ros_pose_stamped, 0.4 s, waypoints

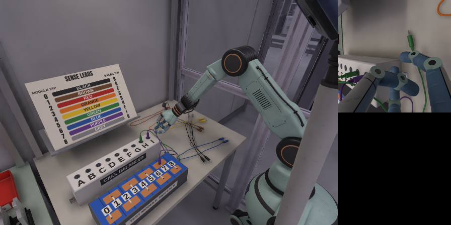R 600 142 97, 45 57 -69, -44 -53 -72, 29, tips 0 29 102, 17 9 146, -16 9 147. Base. Camera -48 664 742, 60 -59 -54, -68 -73 3
pose: {position: {x: 0.6000, y: 0.1417, z: 0.0973}, orientation: {x: -0.866, y: 0.309, z: -0.126, w: 0.373}}
gripper: {position: 0.0285}
thumb: {thumb_x: 0.0000, thumb_y: 0.0288, thumb_z: 0.1025}
index: {index_x: 0.0169, index_y: 0.0091, index_z: 0.1464}
middle: {middle_x: -0.0164, middle_y: 0.0093, middle_z: 0.1467}
base: {forward: 0.0000, left: 0.0000, turn_left: 0.000}

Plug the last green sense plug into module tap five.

pose: {position: {x: 0.6073, y: 0.1330, z: 0.0517}, orientation: {x: -0.830, y: 0.415, z: -0.163, w: 0.334}}
gripper: {position: 0.0287}
thumb: {thumb_x: 0.0000, thumb_y: 0.0284, thumb_z: 0.1019}
middle: {middle_x: -0.0168, middle_y: 0.0099, middle_z: 0.1467}
